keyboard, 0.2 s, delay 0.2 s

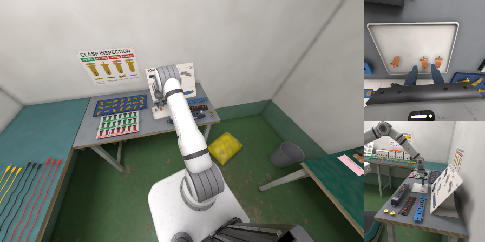R -182 718 756, -8 98 18, -92 0 -40, 35. Camera 766, 0 77 64, 100 0 0

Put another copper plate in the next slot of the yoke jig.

-
